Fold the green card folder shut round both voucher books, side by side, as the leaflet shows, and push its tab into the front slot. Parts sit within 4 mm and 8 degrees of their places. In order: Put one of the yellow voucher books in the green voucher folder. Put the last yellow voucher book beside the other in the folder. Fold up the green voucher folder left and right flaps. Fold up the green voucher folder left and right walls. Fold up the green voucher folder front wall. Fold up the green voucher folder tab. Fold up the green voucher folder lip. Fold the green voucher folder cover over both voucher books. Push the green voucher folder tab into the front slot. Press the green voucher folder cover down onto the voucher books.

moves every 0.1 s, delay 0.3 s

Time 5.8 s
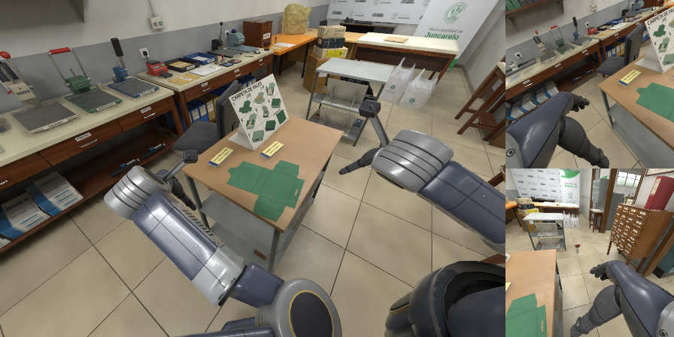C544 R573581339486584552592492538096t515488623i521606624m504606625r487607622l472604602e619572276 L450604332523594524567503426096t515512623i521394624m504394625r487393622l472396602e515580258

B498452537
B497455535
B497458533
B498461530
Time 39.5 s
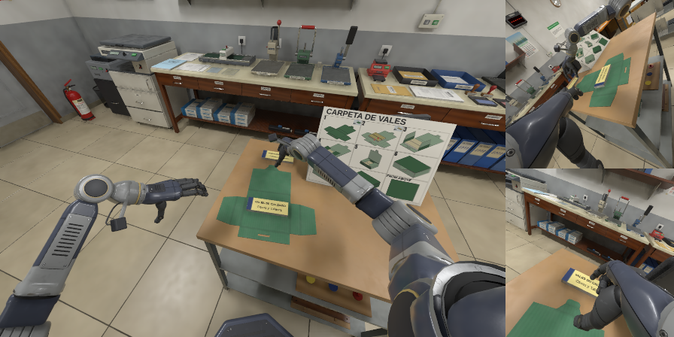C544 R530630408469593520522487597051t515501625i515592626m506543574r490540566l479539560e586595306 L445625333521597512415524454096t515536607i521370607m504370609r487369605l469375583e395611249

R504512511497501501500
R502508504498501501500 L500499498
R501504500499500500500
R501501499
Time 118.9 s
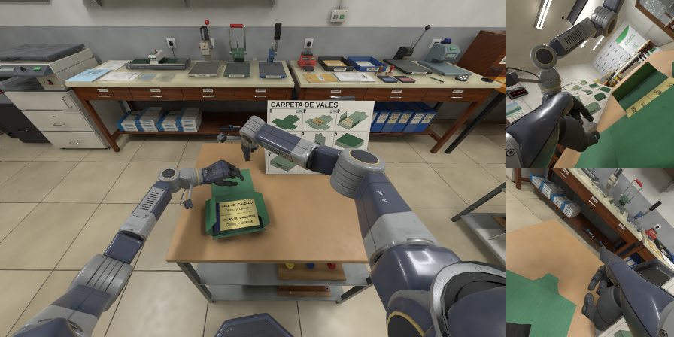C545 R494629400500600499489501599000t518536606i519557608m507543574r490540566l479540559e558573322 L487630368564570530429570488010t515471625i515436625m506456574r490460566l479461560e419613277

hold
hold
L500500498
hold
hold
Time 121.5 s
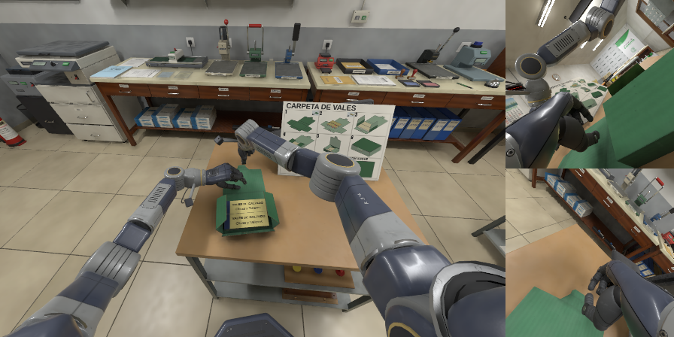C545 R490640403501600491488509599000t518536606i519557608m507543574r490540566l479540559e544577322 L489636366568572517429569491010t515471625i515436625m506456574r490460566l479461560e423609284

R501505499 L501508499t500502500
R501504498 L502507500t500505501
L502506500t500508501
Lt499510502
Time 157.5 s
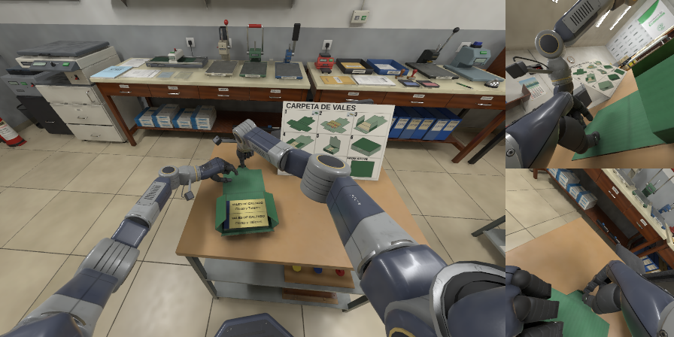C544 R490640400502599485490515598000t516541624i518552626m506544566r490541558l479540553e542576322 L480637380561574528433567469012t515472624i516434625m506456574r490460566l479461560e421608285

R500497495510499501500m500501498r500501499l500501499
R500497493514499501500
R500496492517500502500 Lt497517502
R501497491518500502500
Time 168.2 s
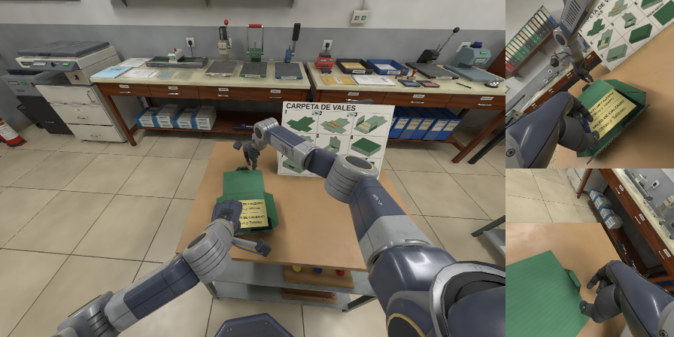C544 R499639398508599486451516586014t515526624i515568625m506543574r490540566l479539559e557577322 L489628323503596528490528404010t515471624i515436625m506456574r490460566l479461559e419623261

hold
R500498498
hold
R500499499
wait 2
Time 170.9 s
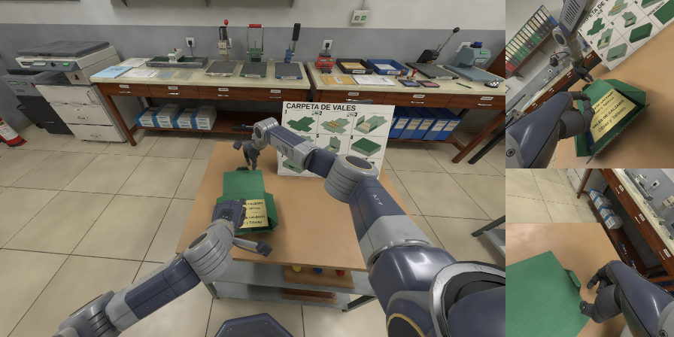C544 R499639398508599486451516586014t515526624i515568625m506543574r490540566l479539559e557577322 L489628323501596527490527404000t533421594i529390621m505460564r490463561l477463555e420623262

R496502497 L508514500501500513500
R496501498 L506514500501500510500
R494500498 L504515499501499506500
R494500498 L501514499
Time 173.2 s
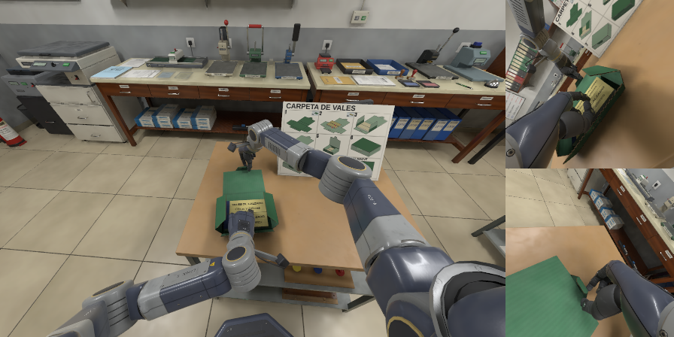C544 R495640397508599486451516586005t515532624i515561625m506543574r490540566l479539559e554578322 L492642325479593530485527405000t533422594i528389621m505460564r490462559l478462554e425623267

Rt500504500i500496500 L500503499
Rt500504500i500496500
Rt500504500i500499500
Rt500504500i500501500 Li501504502
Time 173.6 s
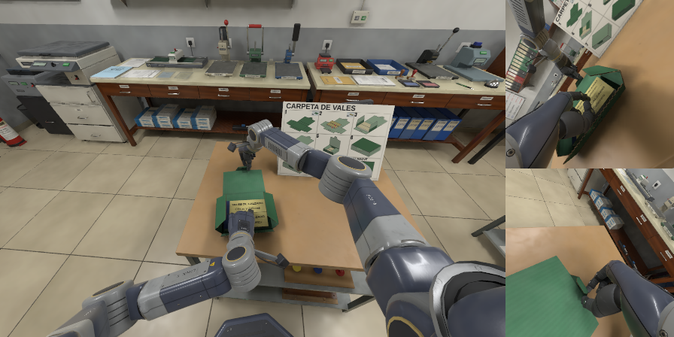C544 R495640397508599486451516586000t515537624i516557625m506543574r490540566l479539559e554578322 L492642325479593530485527405000t533422594i529390621m505460564r490462559l478462554e425623267

Rt500502499i501495499
Rt500508497i502488496m500500498r500500498l500500499 Li501505502
Rt501513494i503481492m500500497r500500497l500500497 Li501504501
Rt501516494m500500497
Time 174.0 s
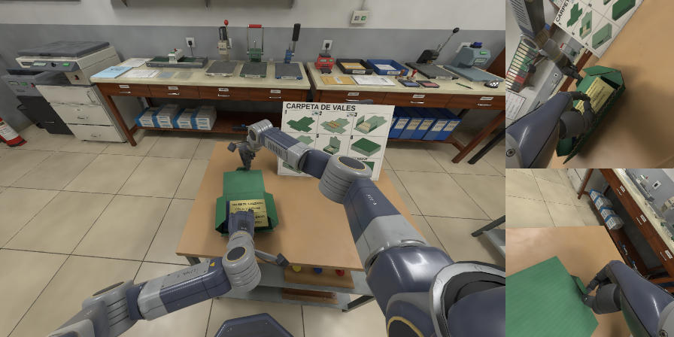C544 R495640397508599486451516586000t515540625i516557626m506543574r490540566l479539559e554578322 L492642325479593530485527405000t533422594i529389621m505460564r490462559l478462554e425623267

Rm500500497r500500497l501500498 Li501505501
Rt501516494m500500497r500500497l501501498 L501503498
Rm500500497l501501498 L502503497
Rm500500497r500500497l500500498 L503503497i501505502
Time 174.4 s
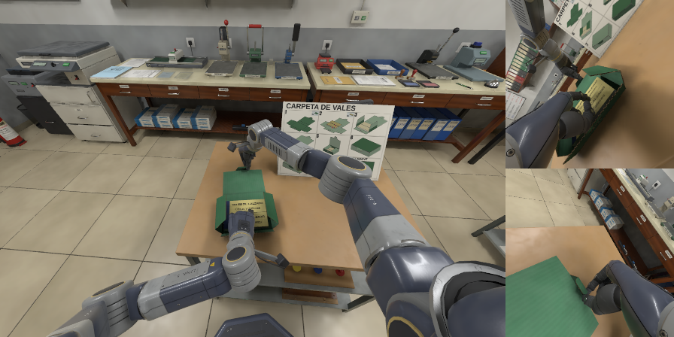C544 R495640397508599486451516586000t516540624i516553625m506543570r490540562l479540556e554578322 L492642325479593530485527405000t533422594i529390621m505460564r490462559l478462554e425623267

Rm500500497l500500498 L503503497i501506503
hold
Rm500500497r500501498l500501498 L502502497
Li503506502
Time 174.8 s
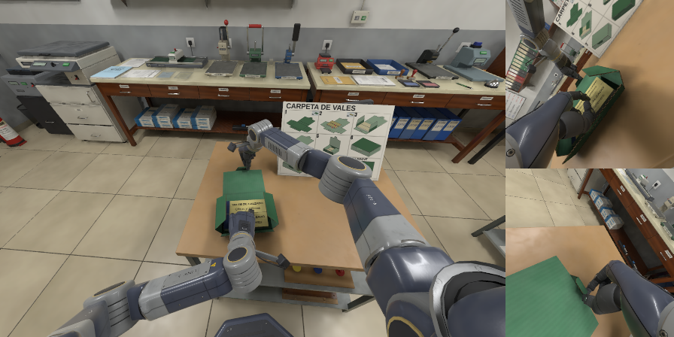C544 R495640397508599486451516586000t516541624i516553625m506543567r490540559l479540554e554578322 L493642324478593530486527405000t533422594i528389621m505460564r490462559l478462554e426623267

hold
Rm500501499r500501499l500501499 L501503498
Li504506502
L502503498i504507502
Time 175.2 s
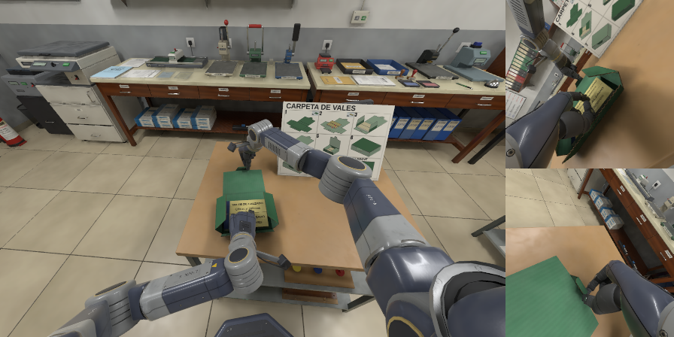C544 R495640397508599486451516586000t516541624i516553625m507544563r490542557l478542551e554578322 L493642324478593530486527405000t533422594i527389621m505460564r490462559l478462554e426623267

Rr499501499 L503503497
L503503497
L503503497i504508502
L503503497
L503503497
hold
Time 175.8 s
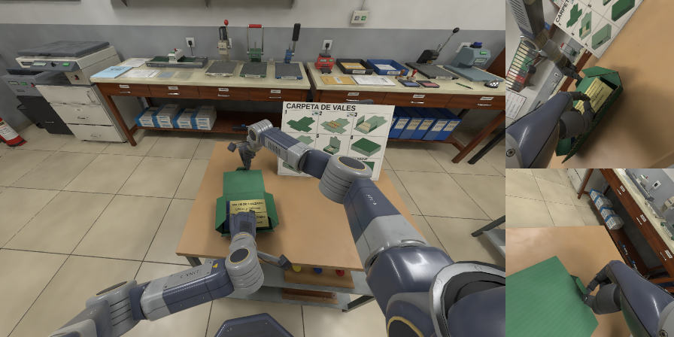C544 R495640397508599486451516586000t516541624i516553625m507545563r490542556l478542551e554578322 L493642324478593530486528405000t533422594i528389621m505460564r490462559l478462554e426623267

hold
hold
R501495498503500501500 L501503498
R501491497506500503500 L500503499i503508503
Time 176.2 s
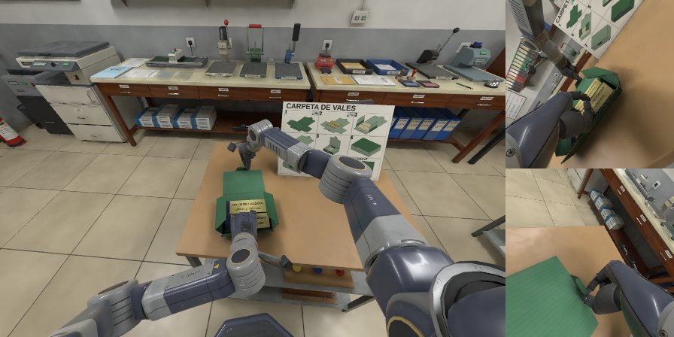C544 R495640397508599486451516586000t516541624i516553625m507545563r490543556l478542551e554578322 L494642324478593530486528405000t533422594i529390621m505460564r490462559l478462554e427623268

R502485495509500506500 L500503499
R503480492512500507500 L500503499
R503478490514500508500e537501492 L499503500
R503477488514500509500 Li501507502
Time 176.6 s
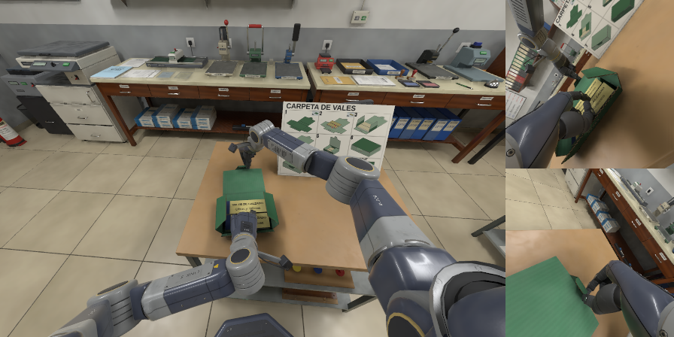C544 R495636396503600494451506587000t516541624i516553625m507545563r490543556l478542551e562578321 L494642324479593530486528405000t533422594i530390621m505460564r490462559l478462554e427623267

R503477486514499509500
R503478484514499508500
R502479483514500508500 Li500506502
R502480482514500508500
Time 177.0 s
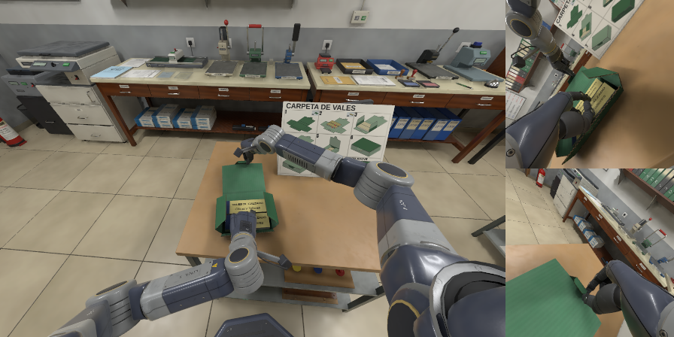C544 R496625392489597519452478585000t516541624i516554625m507545563r490543556l478542551e578580316 L493642324479593531485528405000t533422594i530391622m505460564r490462559l478462554e426623268

R503481480514500508500
R503483479514499509500
R503485478514499509500e511533471 Li500505502
R502486477514500508500e506535469
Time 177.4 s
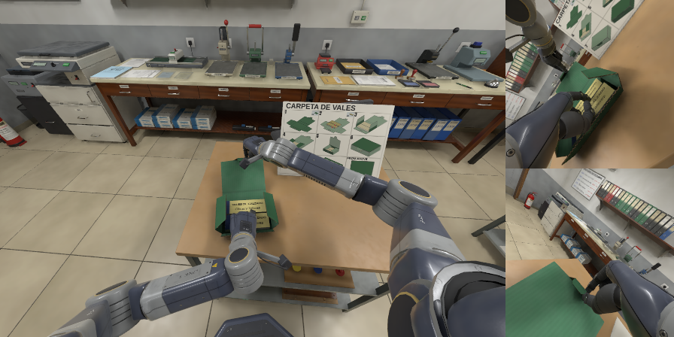C544 R496616386479590538455456578000t516542624i516554625m507545563r490543556l478542551e588589308 L493642324479593530485528405000t533422594i530391622m505460564r490462559l478462554e426623268

R502489477513500507500e501536467
R502491478512500506500e498535466 Li500505502
R501494483509500505500
R501498489505500503500 Li500505501
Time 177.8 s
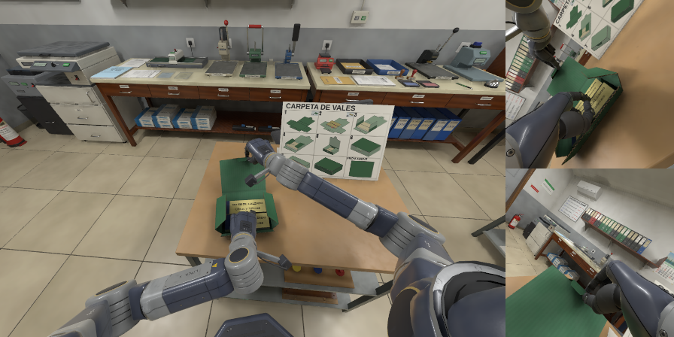C544 R497608376467574558463433565000t515542624i516554625m507545563r490543556l478542551e591605294 L493642324479593530485528405000t533422594i529391622m505460564r490462559l478462554e426623268

R500500495502500501500
hold
Li500505502
hold
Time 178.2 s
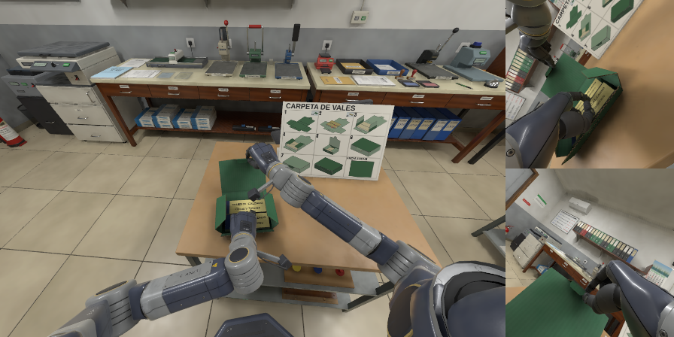C544 R498606372464568563466427560000t515542624i516554625m507545563r490543556l478542551e589613285 L493642324479593530485528405000t533422594i529390621m505460564r490462559l478462554e426623268

hold
hold
hold
R500501499t501507498i502491497
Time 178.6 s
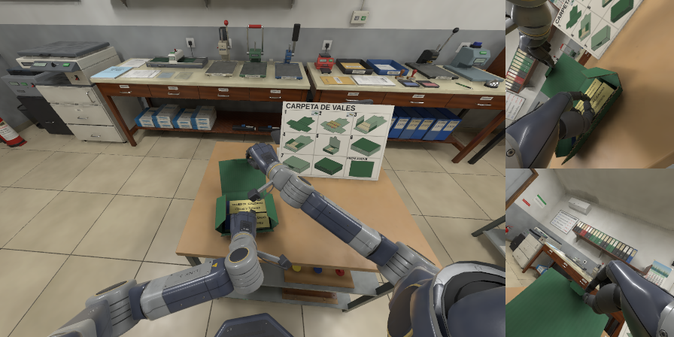C544 R498606372464569563466427560000t515542624i516554625m507545563r490543556l478542551e589613285 L493642324479593530485528405000t533422594i529390621m505460564r490462559l478462554e426623268

R501500499t501500500i500499500
R502500500t500498500i500501500
R503499501t500497500i499502500
R507498503t500496500i500503499
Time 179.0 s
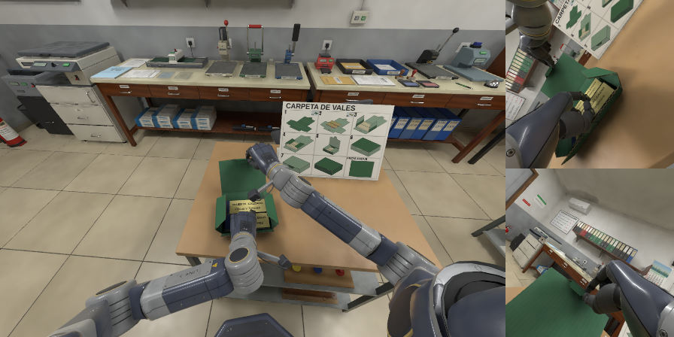C544 R498606372464569563466427560000t515541624i516556626m507545563r490543556l478542551e590613285 L493642324479593530485528405000t533422594i529390621m505460564r490462559l478462554e426623268

R510498505t500488501i499511500m500498503r500498503l500500502
R511499508498500499500t500481501i499518500m500499507r500498506l501498505
R510501510495501498500t500475500i499524500m500499507r500498506l501497504
R507504512492502496500t500473500i500526500m500500503r500500502l501498504
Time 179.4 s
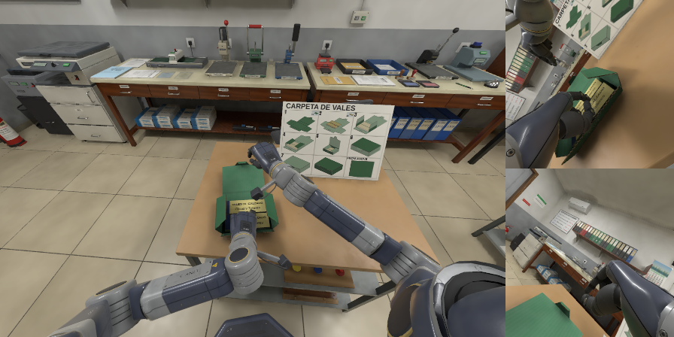C544 R501606374464569563466427560001t515536624i516559625m507544564r490542557l478542551e592611285 L493642324479593530485527405000t533422594i529390621m505460564r490462559l478462554e426623268

R503507513489503494500t500479500i500520500m500501504r500500502l500500503
R502510513487504493500t500487500m500501504r500500502l500500503 L499503499
R501511513486504493500e499465529
R501510513486503492500r500500502e495464529
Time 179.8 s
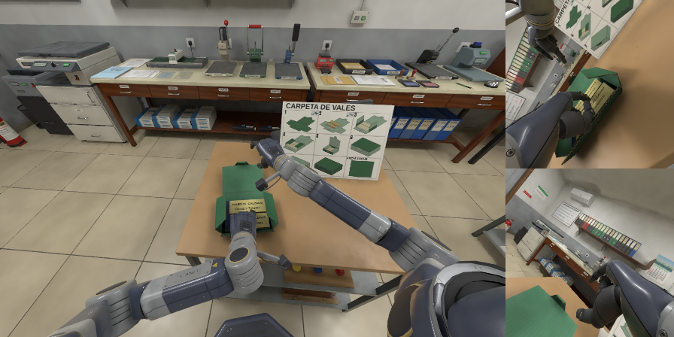C544 R504608379470578555464437569047t515505625i515590626m507543571r490540562l479539557e595602293 L493642324479593530485527405000t533422594i529390621m505460564r490462559l478462554e426623268

R501510512485503492500r500500502l501500501e491468526
R500510511485503493500e488472523
R499510510486502493500e486474521
R499511508485501493500 Li500506502
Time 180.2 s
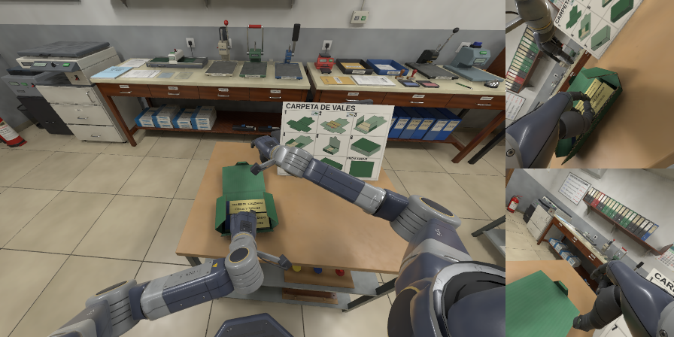C544 R505614384482591537462459583055t515499625i515594626m507544574r490540565l479539559e593587305 L493642324479593530485527405000t533422594i529390621m505460564r490462559l478462554e426623268

R498511507485500493500
R497509506486500494500
R497509506487500494500
R498507504490500495500
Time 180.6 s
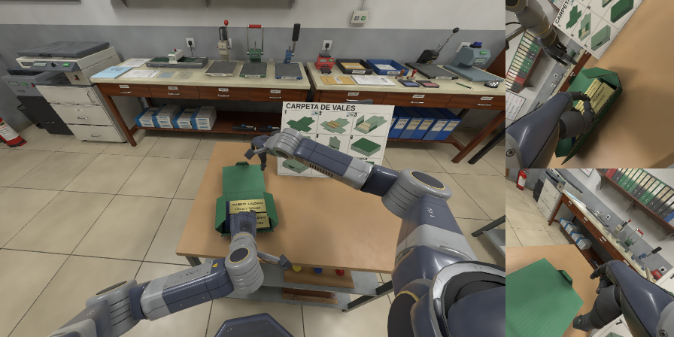C544 R506620388493599516460483590055t515499625i515594626m507544574r490540566l479539560e586577313 L493642324479593530485528405000t533422594i529390621m505460564r490462559l478462554e426623268

R499504502494500497500
R500501501
hold
R500499499500500500500
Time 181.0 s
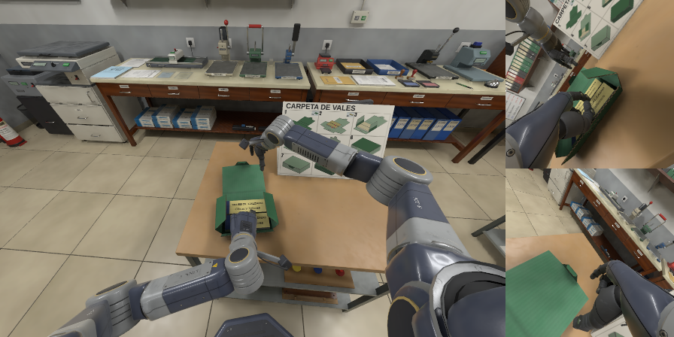C544 R505623389500600500460500592055t515499625i515594626m507544574r490540566l479539560e579574318 L494642324479593530485528405000t533422594i529390621m505460564r490462559l478462554e426623267

R500500499
hold
R499504499498500499500
R499510499496500498500
R498517500494500497500e488500504
R498521499492500497500
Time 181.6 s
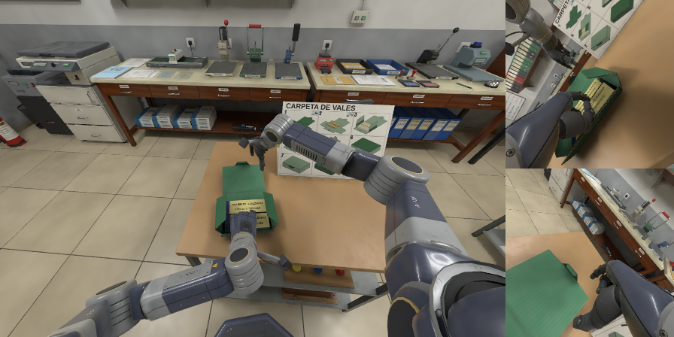C544 R505624389501600498460502591055t515499625i515594626m507544574r490540566l479539560e578574318 L493642324479593530485527405000t533422594i529390621m505460564r490462559l478462554e426623268

R498519499493500497500
R498516497495500498500
R499509494
R500503493
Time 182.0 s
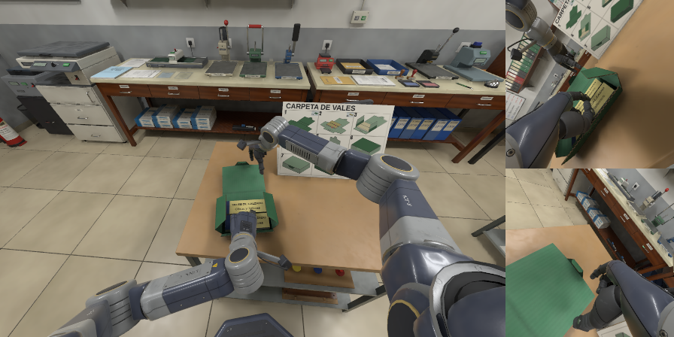C544 R505631389504599489460512591055t515499625i515594626m507544574r490540566l479539560e572575320 L494642324479593530485527405000t533422594i529390621m505460564r490462559l478462554e426623267

R500498492
R501494492501500500500 Li501506502
R501489491503500501500
R501486490504500501500
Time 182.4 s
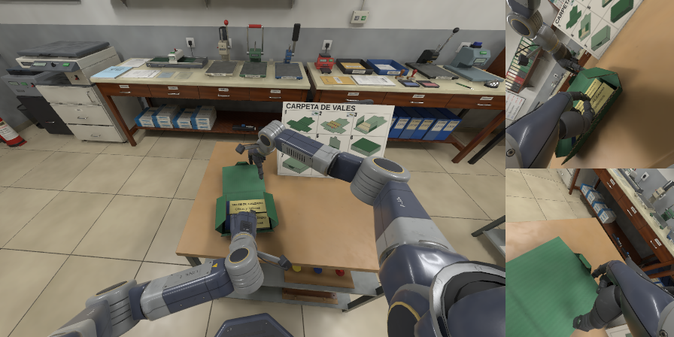C544 R504635386506599486460515590055t515499625i515594626m507544574r490540566l479539560e573577319 L494642324479593530485527405000t533422594i529390621m505460564r490462559l478462554e426623267

R501484487504500502500i500498500e515493496
R501483485505500503500i501496501
R502482482507500503500i501494501
R502481479508499503500i501493501
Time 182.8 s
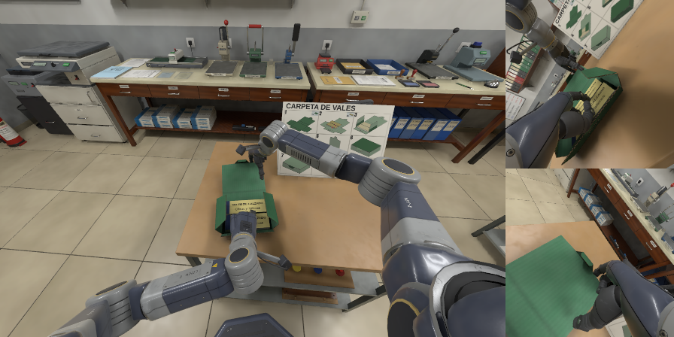C544 R505630383504599491460510591057t515499625i515597625m507544574r490540566l479539560e579575318 L494642324479593530485528405000t533422594i529390621m505460564r490462559l478462554e426623267

R501482475510499504500i501491502
R502484473511500505500i501490502
R502486471510500505500i502489502
R502488469509499504500i502488502e518507485
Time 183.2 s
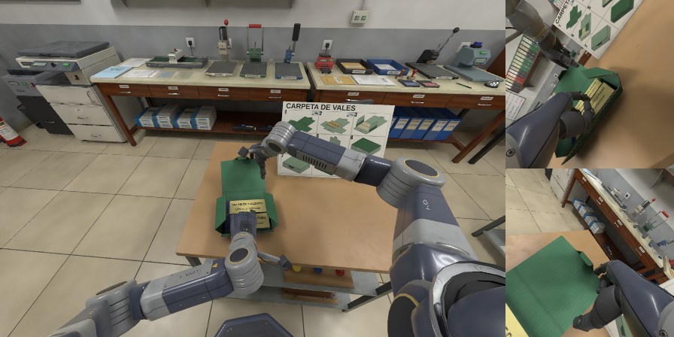C544 R506620375498600506460494591057t515499625i514599624m507544574r490540566l479539560e588574313 L494642324479593530485528405000t533422594i529390621m505460564r490462559l478462554e426623267

R503491468508499503500i502488502e517507485
R503492470508500503500e515509485
R502495470506500503500 Li500505502
R503497470505500502500i500497501
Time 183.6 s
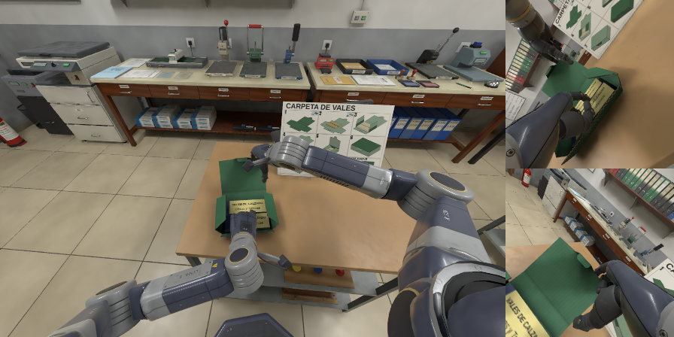C544 R506614365491598520461478589054t515499625i515592625m507544574r490540566l479539560e597578306 L493642324479593530485528405000t533422594i529390621m505460564r490462559l478462554e426623268

R503500470505500502500i500498501m499499501
R502502472504500502500i500499501
R502502479502500501500i500499500e504507491
R501502487501500500500i499500500e504502495
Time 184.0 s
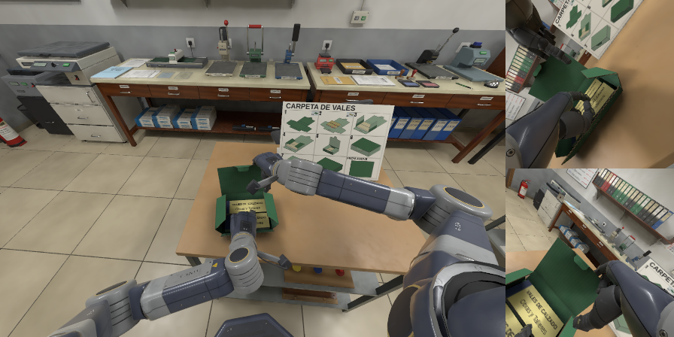C544 R508611352487594530462467587053t515499625i516590626m507544574r490540566l479539560e602583299 L493642324479593530485527405000t533422594i529390621m505460564r490462559l478462554e426623268

R500502494501499500500i499501500
Ri500502500m500501500
Ri500502499
Rm501501499 Li501506502
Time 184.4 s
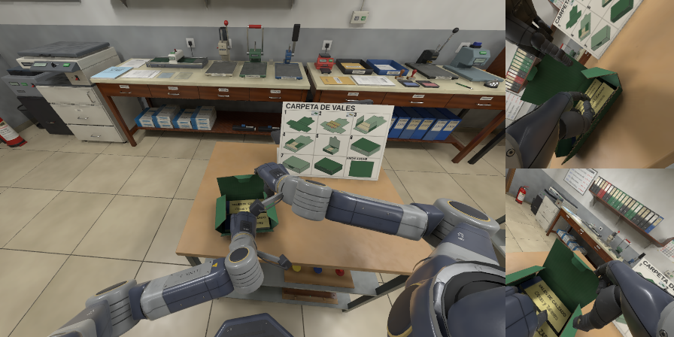C544 R508611344485593534463463585053t515499625i515591626m506543575r490540566l479539560e604586296 L493642324479593530485527405000t533422594i529390621m505460564r490462559l478462554e426623268

Ri500501499
Ri500501500
R500502499i500501500
R500504498m500499500
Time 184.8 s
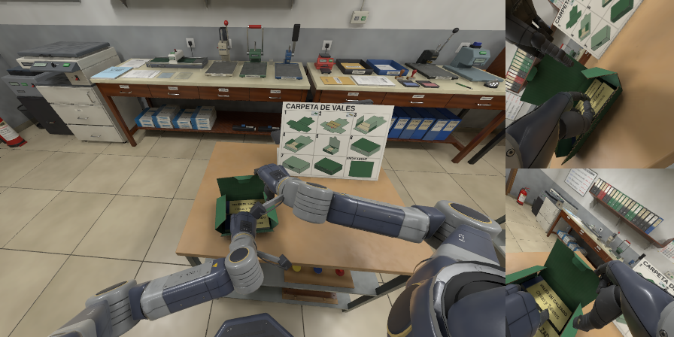C544 R508612344485593534462463585055t515499625i515593625m506544574r490540566l479539560e604586296 L493642324479593530485527405000t533422594i529390621m505460564r490462559l478462554e426623268

R500506498 Li500506501
R500508499
R500509499m500499499 L499502499
R500508499 L499498499i500507502
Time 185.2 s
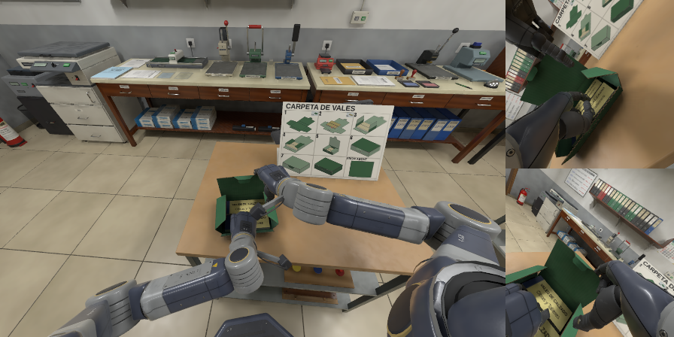C544 R508612344485592535462462584055t515499625i515594625m506544575r490540566l479539560e604587296 L493643324479593530485527405000t533422594i529390621m505460564r490462559l478462554e426623268

R500505499m500499498 L498493498
L497485496499501500500i500507502
L494478494499502500500i500501501
L485473493499504499500i500495499e486495501
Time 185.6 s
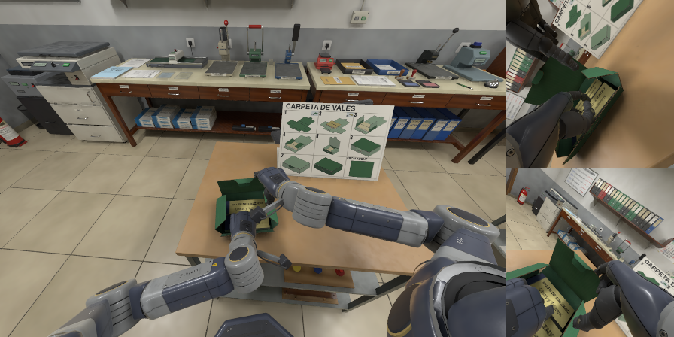C544 R508614343485593534462463585055t515499625i515594625m506544574r490540566l479539560e604588294 L493641324478593529485526405000t533422594i529395622m505460564r490462559l478462554e426623268

L476471493498507497500i500494499e474493494
L468473496497511496500i500495499e463492484
Rm499500500 L463478499495514496500
L461485501494516496500
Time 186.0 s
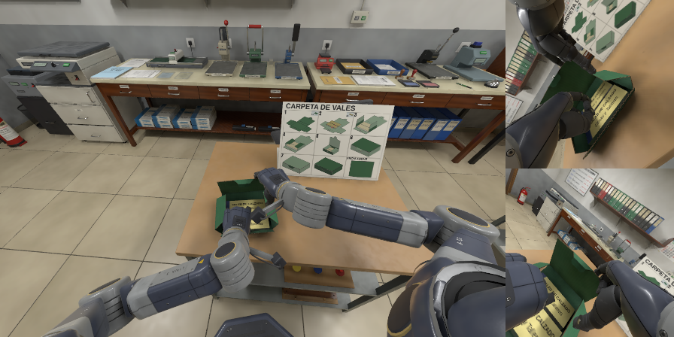C544 R508615343485593534462463585055t515499625i515594625m506543574r490540566l479539560e604588294 L487630321483594529479525405000t533422594i529392622m505460564r490462559l478462554e420621268

Rm500500501 L462490504494516496500
L463493505493516496500
L463494506493516496500e464474475
L466494508493516496500
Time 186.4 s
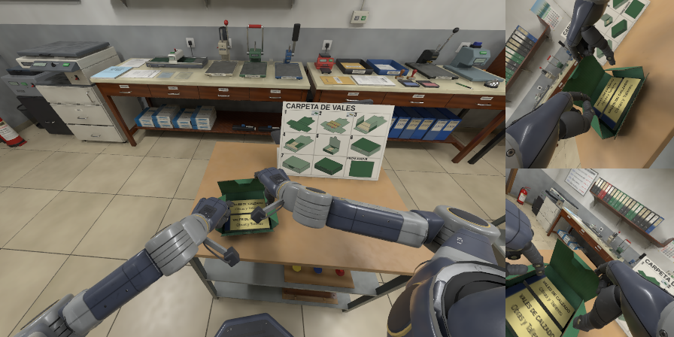C544 R509614343485593534462463585055t515499625i515594625m506543574r490540566l479539560e604588294 L471623322494597524459520411000t533422594i529390622m505460564r490462559l478462554e401615255

L470494512493516496500
L479493520493516497500
L487493527492516499500
L493494531492517499500
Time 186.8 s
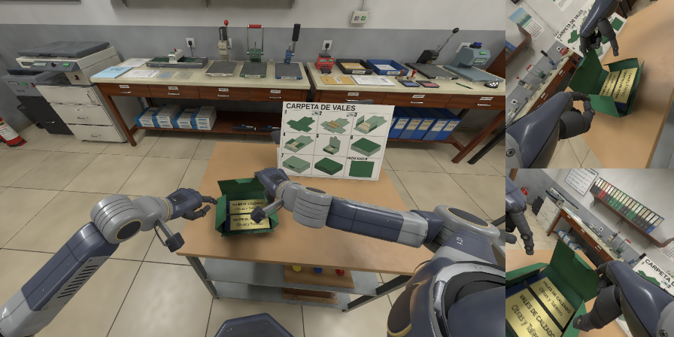C544 R509614343485593534462463585055t515499625i515595625m506543574r490540566l479539560e604588294 L455620327505599513437513424000t533422594i529390622m505460564r490462559l478462554e388604248

L496494534492516499500
L497494535492516500500
Ri500499501 L498494535493516500500
Rm500501500 L497494534493515499500e519475544
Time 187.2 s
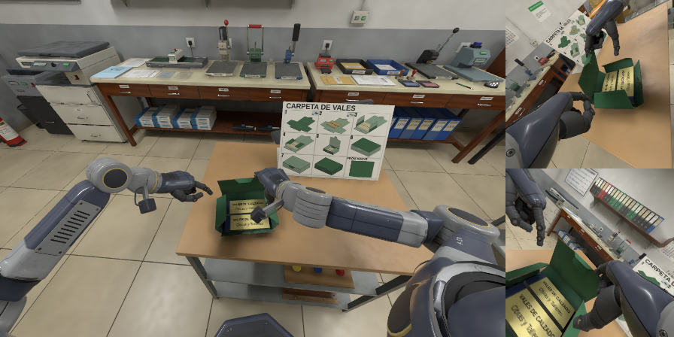C544 R509614343485593534462463585055t515499625i515595625m506543574r490540566l479539560e604588294 L452617339508600500421506439000t533422594i529390622m505460564r490462559l478462554e387593263

L497494531494514500500
Ri501497500 L498495524496510500500
L499497514497506500500
L498499506499503500500
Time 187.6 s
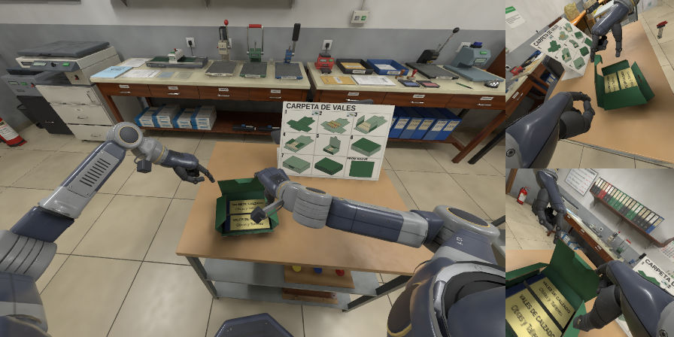C544 R509614343485593534462463585056t515499625i515596626m506544574r490540566l479539560e604588294 L451615354507599487409501459000t533422594i529390622m505460564r490462559l478462554e395582283

Ri500498500 L499499501500501500500
hold
L500500499
hold
